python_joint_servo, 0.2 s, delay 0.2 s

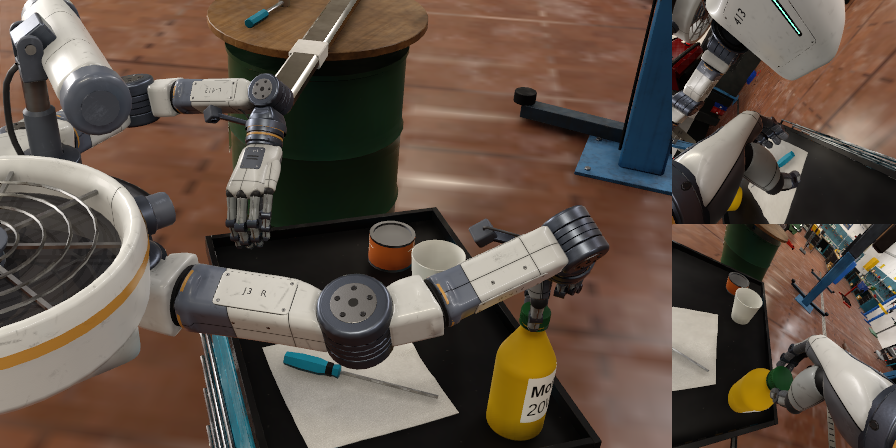R joints 93 58 -72 44 107 -82 -51, 531 -403 1124, 1 3 -100, 78 63 3, 31, tips 15 23 124, 24 68 126, 5 69 125, -10 41 58, -21 41 53. L joints 83 34 -75 95 -52 89 95, 345 28 1086, 0 -20 -98, 82 56 -11, 53, tips 15 -13 124, 21 -81 126, 4 -80 125, -13 -80 121, -27 -82 109. Torso joints 637. Camera -227 -941 1829, 51 67 -54, 80 -59 3
right.servo_j([1.617, 1.007, -1.250, 0.774, 1.872, -1.437, -0.898])
right.gripper.move(0.031)
right.move_thumb(0.015, 0.023, 0.124)
right.move_index(0.024, 0.068, 0.126)
right.move_middle(0.005, 0.069, 0.125)
right.move_ring(-0.010, 0.041, 0.058)
right.move_little(-0.021, 0.041, 0.053)
left.servo_j([1.457, 0.597, -1.307, 1.654, -0.904, 1.548, 1.663])
left.gripper.move(0.053)
left.move_thumb(0.015, -0.013, 0.124)
left.move_index(0.021, -0.081, 0.126)
left.move_middle(0.004, -0.080, 0.125)
left.move_ring(-0.013, -0.080, 0.121)
left.move_little(-0.027, -0.082, 0.109)
torso.move(0.637)

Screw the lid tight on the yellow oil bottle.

right.servo_j([1.615, 1.111, -1.339, 0.994, 1.836, -1.270, -0.616])
right.gripper.move(0.015)
right.move_thumb(0.020, 0.063, 0.107)
right.move_index(0.021, 0.046, 0.118)
right.move_middle(0.005, 0.051, 0.118)
right.move_ring(-0.010, 0.041, 0.057)
right.move_little(-0.021, 0.042, 0.051)
left.servo_j([1.456, 0.593, -1.308, 1.647, -0.905, 1.550, 1.660])
left.move_thumb(0.015, -0.012, 0.124)
left.move_index(0.021, -0.081, 0.125)
left.move_ring(-0.013, -0.080, 0.122)
